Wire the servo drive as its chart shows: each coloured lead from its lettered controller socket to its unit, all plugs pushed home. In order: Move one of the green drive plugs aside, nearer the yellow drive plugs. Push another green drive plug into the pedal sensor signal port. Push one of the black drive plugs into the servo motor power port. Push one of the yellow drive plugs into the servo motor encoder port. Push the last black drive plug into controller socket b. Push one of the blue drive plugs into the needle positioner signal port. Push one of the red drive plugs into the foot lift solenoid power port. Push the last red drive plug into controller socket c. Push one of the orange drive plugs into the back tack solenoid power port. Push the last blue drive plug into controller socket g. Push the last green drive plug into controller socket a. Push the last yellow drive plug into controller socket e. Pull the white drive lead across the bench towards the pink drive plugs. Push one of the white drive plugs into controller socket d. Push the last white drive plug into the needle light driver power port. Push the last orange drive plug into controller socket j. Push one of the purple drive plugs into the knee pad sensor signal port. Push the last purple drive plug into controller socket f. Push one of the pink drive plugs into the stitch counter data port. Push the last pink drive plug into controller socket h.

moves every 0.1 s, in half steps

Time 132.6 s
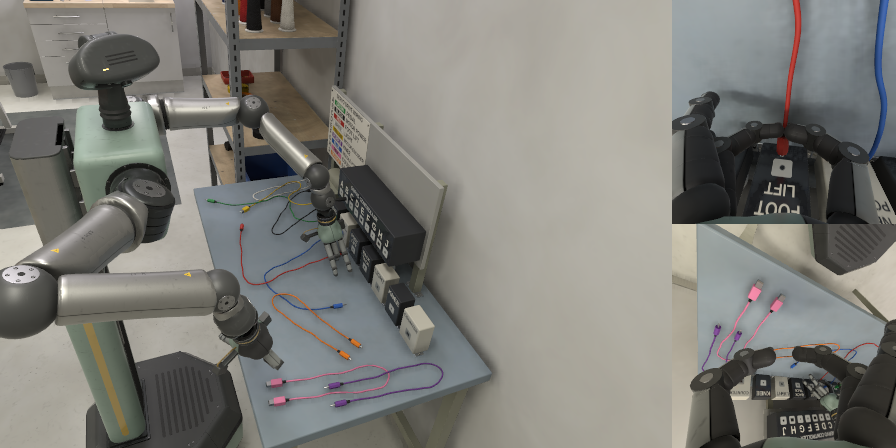C535 R476715420515592535419492557016t500482629i523602629m500516630r477603629e401621365 L519746549522598499465508593000t500510629i523424646m500492631r477413641e448639585

L499498502i500499500r500499499
hold
L500496503498500503500
L502494504498498506500
L505494503498498506500
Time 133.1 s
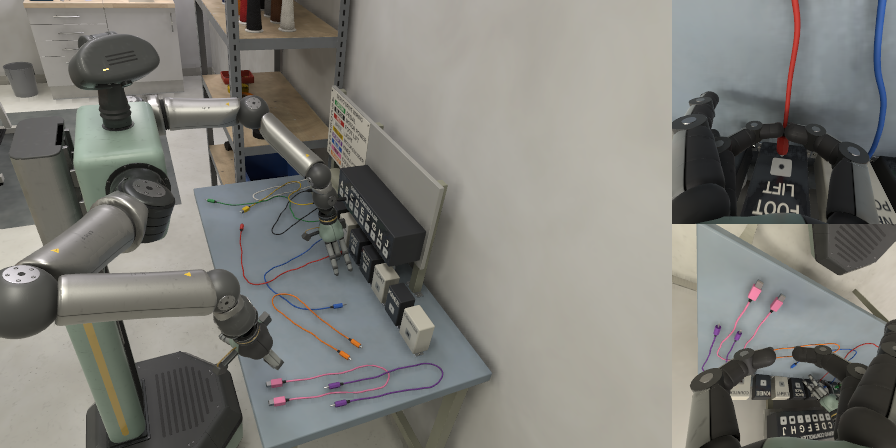C535 R476715420515592535419492557016t500482629i523602629m500516630r477603629e402621364 L519745550519598498464508593000t500510629i523422646m500492631r477416643e448639584

L505496503497500505500
L507494505497500505500
L505494506498498506500
L505496506498498506500
L505496503498500506500
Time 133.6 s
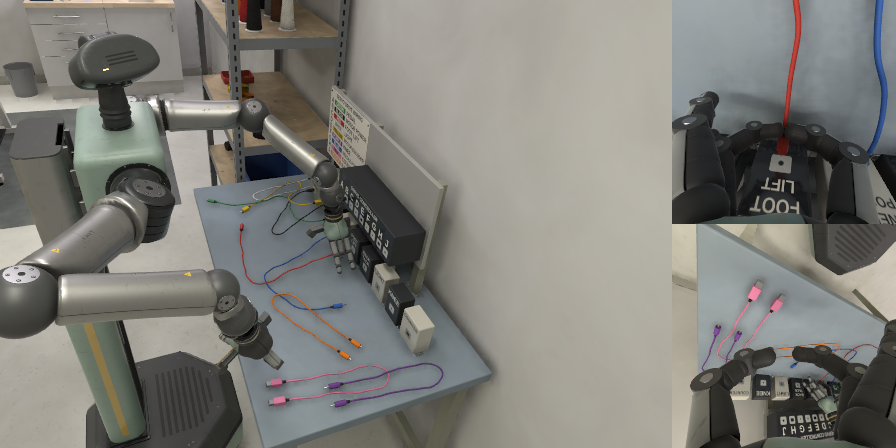C535 R476715420515592535419492557016t500482629i523602629m500516630r477603629e402621364 L522745551514599496463509592000t500510629i523423646m500492631r477416643e449640580

L505494503498500506500
L505494503498498506500
L505496503
L505498503
L505498506
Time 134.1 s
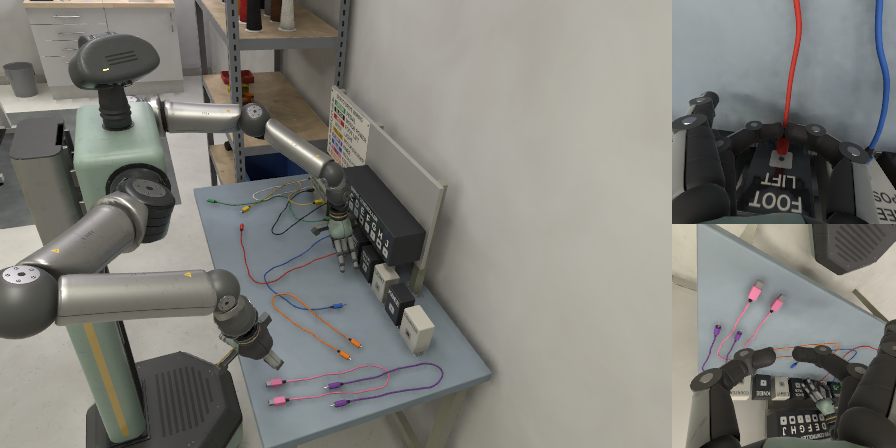C535 R476715420515592535419492557016t500482629i523602629m500516630r477603629e402621365 L524744552510599495462508592000t500510629i523423646m500492631r477416643e450642576

L505498506
L507498505
L507498505
L507496505501500496500t500492495m500513492
L507496505503500492500t500491494m500515490
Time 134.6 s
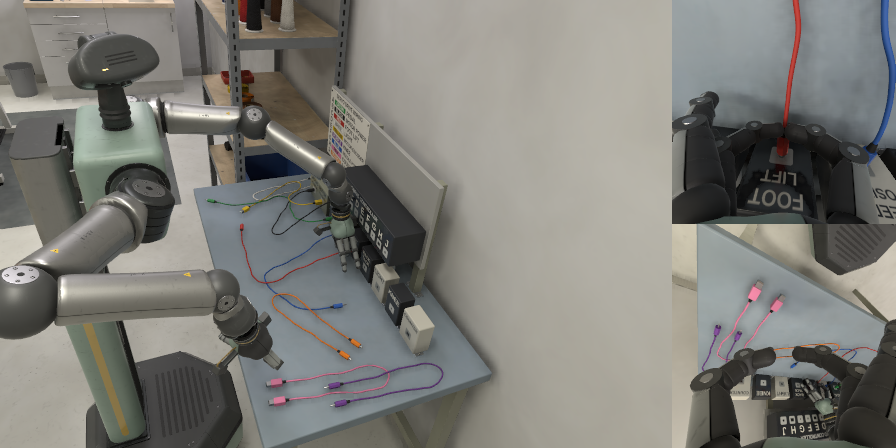C535 R476715420515592535419492557016t500482629i523602629m500516630r477603629e402621364 L525744552510599495462509592000t500510629i523423646m500492631r477416643e451643574

L508496506503500492500t500489493m500517488
L511496508503498492500t500488492m500519487
L513494509t500487491m500520485
L515494510500500497500m500521484
L518494513
